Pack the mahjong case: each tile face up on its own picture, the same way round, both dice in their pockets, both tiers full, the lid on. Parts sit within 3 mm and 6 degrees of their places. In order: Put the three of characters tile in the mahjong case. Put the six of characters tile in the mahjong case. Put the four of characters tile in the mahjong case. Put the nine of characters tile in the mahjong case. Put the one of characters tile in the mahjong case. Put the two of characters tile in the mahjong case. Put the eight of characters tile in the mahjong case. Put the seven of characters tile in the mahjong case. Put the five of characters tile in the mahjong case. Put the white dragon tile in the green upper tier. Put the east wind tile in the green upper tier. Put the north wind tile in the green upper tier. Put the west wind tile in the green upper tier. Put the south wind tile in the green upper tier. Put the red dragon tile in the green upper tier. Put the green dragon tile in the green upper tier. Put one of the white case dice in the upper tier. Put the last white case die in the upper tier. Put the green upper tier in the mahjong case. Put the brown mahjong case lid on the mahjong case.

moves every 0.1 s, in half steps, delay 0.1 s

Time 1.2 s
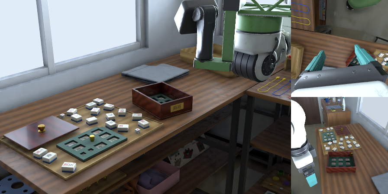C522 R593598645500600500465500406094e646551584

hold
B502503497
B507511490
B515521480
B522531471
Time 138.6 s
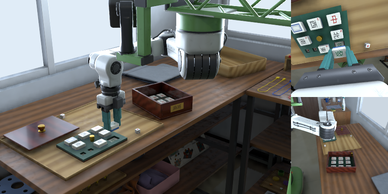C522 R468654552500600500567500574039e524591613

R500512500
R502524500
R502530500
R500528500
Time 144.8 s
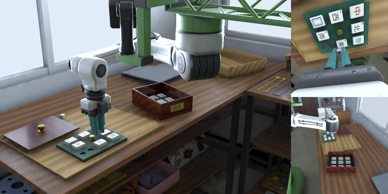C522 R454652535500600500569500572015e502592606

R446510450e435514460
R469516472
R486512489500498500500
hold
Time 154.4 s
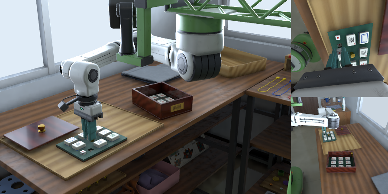C522 R450655532500600500426500567015e493589602

R502528500
R500528500e502524499
R500526500
R500520500
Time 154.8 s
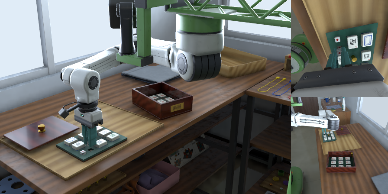C522 R450661532500600500426500567015e494593602

R500514500
R500510500
R500506500
R500504500
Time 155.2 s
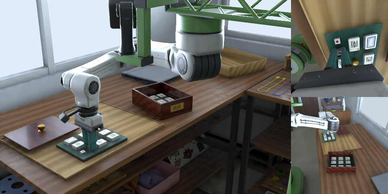C522 R450665532500600500426500567015e494596601

hold
R500502500
hold
hold
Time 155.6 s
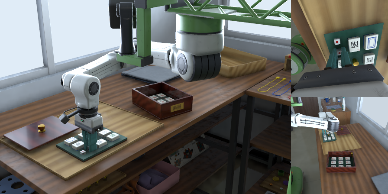C522 R450665532500600500426500567015e494596601

hold
R500498500500500500510
R500498500500500500509
hold
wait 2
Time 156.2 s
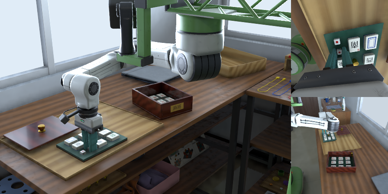C522 R450665532500600500426500567024e494596601

hold
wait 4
R500474500
R500450500500506500504
R501452506500534500500
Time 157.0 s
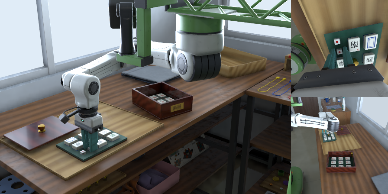C522 R450664532500600500426500567024e494595601

R501470515500564500500
R501482523500582500500
R500488529500588500500
R499494531498590500500
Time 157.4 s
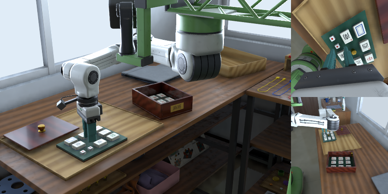C522 R450656535500600500457500590028e496592603

R499498531500592500500e526518510
R499500531500592500500e525520508
R499502533500588500500
R499502531500580500500
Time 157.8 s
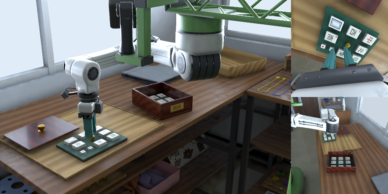C522 R450655541500600500522500598028e502595605

R498504524500568500500
R500508518500544500500
R500510516500522500500
hold
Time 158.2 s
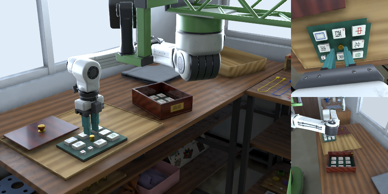C522 R449657547500600500565500576028e506597607

hold
R500500500
hold
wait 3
R500510500
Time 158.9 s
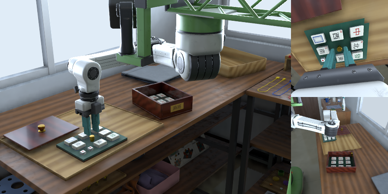C522 R449657548500600500567500574028e507598607

R500522500
R500526500
R500524498
R500522498
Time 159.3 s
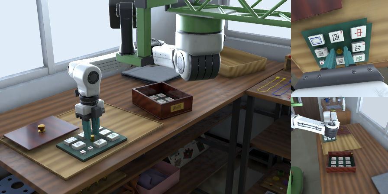C522 R449662548500600500567500574028e507600607

R500518500500500500480
R500510500
R500506500
hold
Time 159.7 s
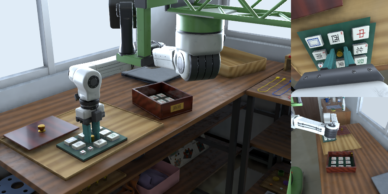C522 R449665548500600500567500574028e507602607

hold
hold
hold
hold
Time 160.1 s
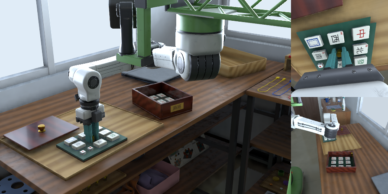C522 R449665548500600500567500574018e507602607

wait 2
R502492500
R502482500
R500466500
R500456500500498500500
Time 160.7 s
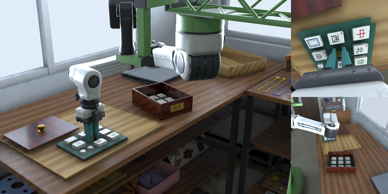C522 R449664548500600500567500574017e507601607

R506450510500492500500
R516452520500486500500
R529460535500480500500
R538466548500476500500
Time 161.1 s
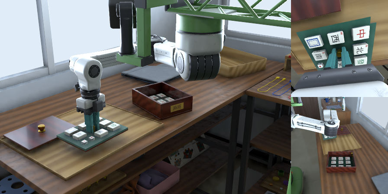C522 R451655550500600500563500578017e509595608

R547470562500472500500
R555472572502468500500
R565474583500464500500e612486514
R571474591500460498500
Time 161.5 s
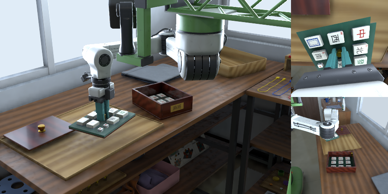C522 R460649562500600500546500589017e526590613

R574474595500458498500
R574474595500458500500
R576480598500460500500
R576486598502458500500
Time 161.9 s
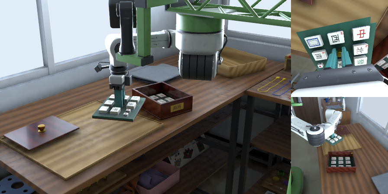C522 R475644582500600500517500598017e552586613

R574490597502458500500
R574494597500458500500
R576494598500458500500
R576494596500458498500e565502470
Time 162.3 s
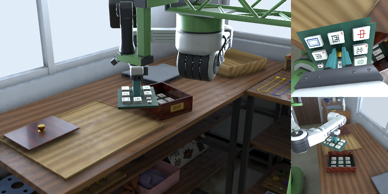C522 R491642603500600500487500599017e573584608

R571494591502460499500e556504472
R564496585502464500500e545500475
R557498573500468500500e533496481
R549500563500472500500
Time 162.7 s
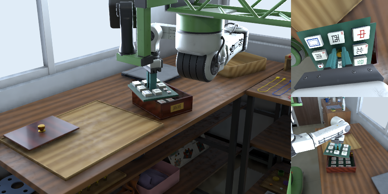C522 R506642622500600500460500591017e586585602

R538504550502478500500
R530508538502484500500
R517510523500490498500
R509510512
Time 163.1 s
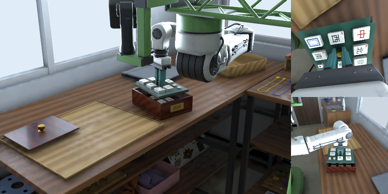C522 R514643634500600500445500583017e590585599

hold
R500500500
hold
hold
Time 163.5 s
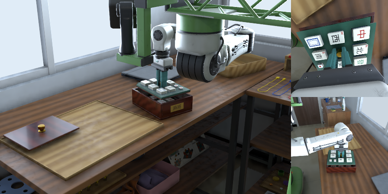C522 R516645635501600500443500582017e590586600

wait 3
R500500500501500504500
R498502501501500513500
R498506501499500512500
R498506500
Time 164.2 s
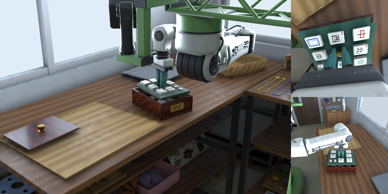C522 R515646635497600500443498582017e591587598

R500508500500500502500
R504506499
R509504498
R507502497500500498500
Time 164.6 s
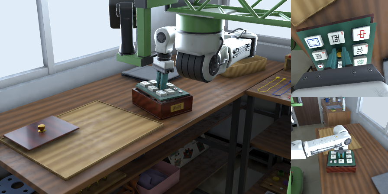C522 R515648635494600500444497583017e592589598

R502506499
R502508500501500496500
R500510500501500496500
R500510500499500494500
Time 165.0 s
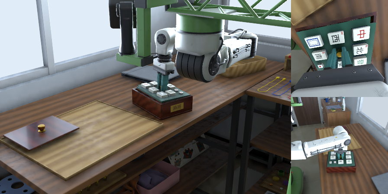C522 R516649635495600500444497582017e592590598

R500510500
R500508500501500496500
R500508500500500498500
R500508500500500498500
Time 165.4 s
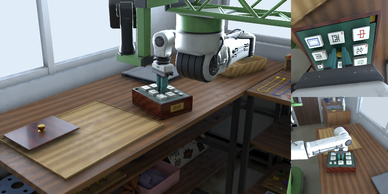C522 R516652635498600500443499582017e591590599

R500508500500500498500
R498508500
R498508500
R498508500
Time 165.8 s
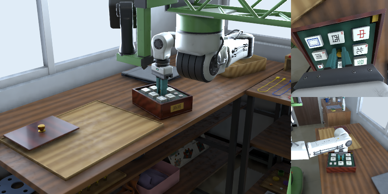C522 R516654635500600500444500583017e590591599

R500508500
R500508500
R500508500
R500510498
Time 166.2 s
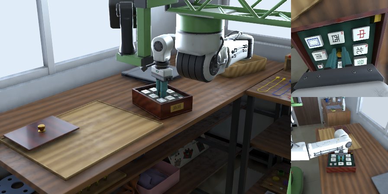C522 R516657635500600500443500582017e590592599

R500510498
R500508500
R500506500
hold
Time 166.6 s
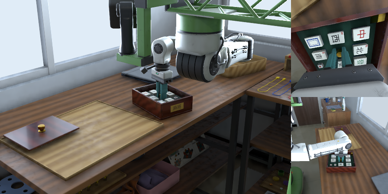C522 R516659635500600500443500582017e590593599

hold
R500498500
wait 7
R500500500500500500511
hold
hold
hold
hold
hold
hold
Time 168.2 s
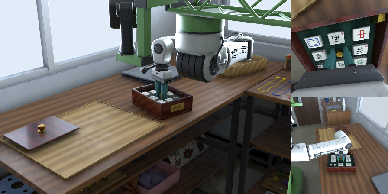C522 R516659635500600500443500582028e590593599

hold
R500466500
R495434497500502500508
R471430483500512500500
R441450464500522500500
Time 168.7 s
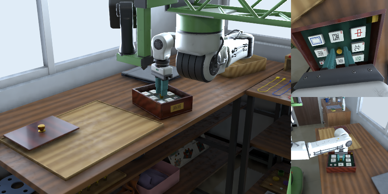C522 R515652635500600500444500583028e590589599

R412472447500530500500
R394490436500534500500
R385502430498536500500
R385504430498536500500e401514539
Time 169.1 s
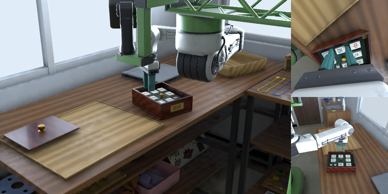C522 R499646625500600500461500592036e579586605

R385506430500536500500
R385506430500538500500
R385506430500538500500
R385506430500536502500
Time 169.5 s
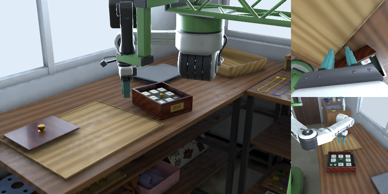C522 R474647610501600500487500599036e557588613

R385506430501536502500
R387506431500538500500
R387506431500538500500
R387506431500536502500
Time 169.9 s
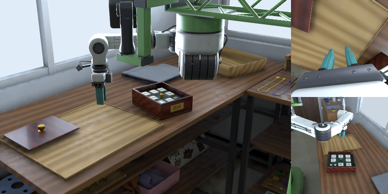C522 R450648595500600500514500599036e530589614

R385506430500536502500e376514467
R385506430500536500500
R385506430502536500500
R386506433501536502500
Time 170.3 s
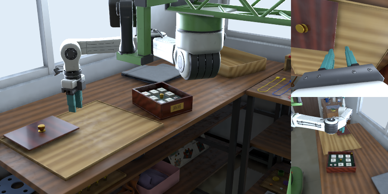C522 R426650580501600499539500592036e504590607

R394508436501534502500
R406512443500530502500
R433518460500520502500
R462520479500512502500
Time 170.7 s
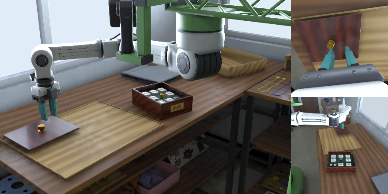C522 R404652566501600500560500580036e482591594

R483514494
R494504499
hold
hold
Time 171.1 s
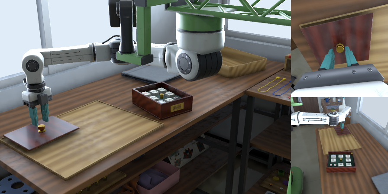C522 R399655563500600499565500576036e477592589

hold
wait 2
R502510500
R501522502
R501530502500498500500
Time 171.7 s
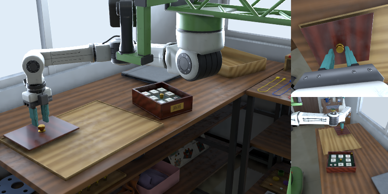C522 R399656563500600500565500576036e477593590

R500528500
R500522498
R500516498500500500480
R500512500
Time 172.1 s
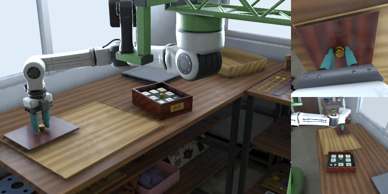C522 R399662563500600500564501577036e477596589

R500508500
hold
hold
hold
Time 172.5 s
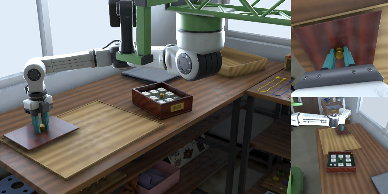C522 R399663563500600500564500577028e477597589

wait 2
R500492500
R502484500
R507472504500496500500
R516464510500492500500
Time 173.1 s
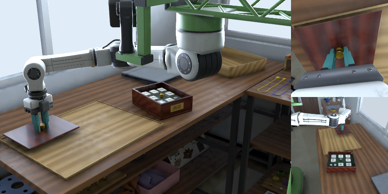C522 R399661563500600500564500577027e477596589

R529462517500488500500
R541466526500484500500
R558472534500480500500e550496540
R571474541500478498500e563496546
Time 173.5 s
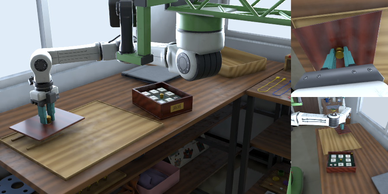C522 R406655568500600500556500583027e483593594

R581476550500476498500e577492549
R590476556500472500500e591486550
R597480558500470500500
R599480558500470500500
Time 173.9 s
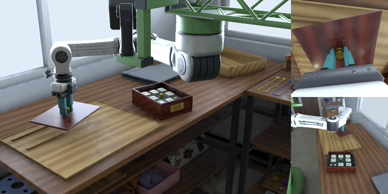C522 R424650579500600500539500592027e499591605

R599478560500470500500
R599478560500468498500
R599478560500468498500
R599480560498470500500
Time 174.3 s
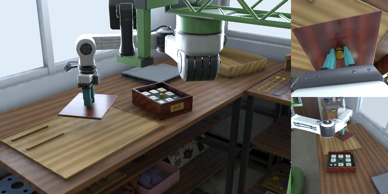C522 R444647591500600500516500599027e521588612

R599478560498470500500
R599480560500470500500
R599484560500470500500e609494492
R601490560500470498500e602502487
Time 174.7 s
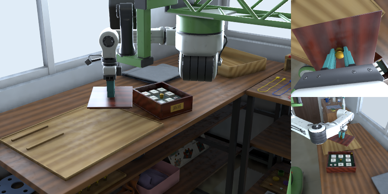C522 R465643604499600500494500600027e545586614

R601494560500468498500e601498480
R601494560500468500500e596494475
R601494560500470500500e593494470
R599496560500470498500e581500470
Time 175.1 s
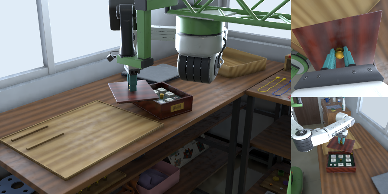C522 R486642617499600500471500596027e566585610

R592494556500472498500e575498468
R583496550500474500500
R572496543500478500500
R563500537500482500500
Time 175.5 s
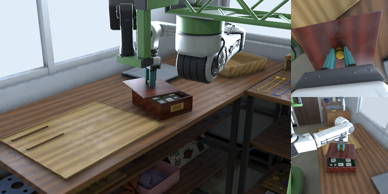C522 R505641629500600500452500588027e582586604

R550504530500484500500
R538508523502488500500
R522512513
R513512507
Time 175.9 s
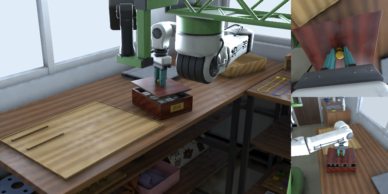C522 R515643635500600500443500582027e589586600

hold
hold
hold
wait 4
R500500500500500502500
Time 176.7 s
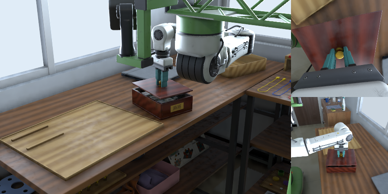C522 R516645635500600500444500583027e590587599

R498504500499500504500
R496508501500500508500
R496508501
R500508500
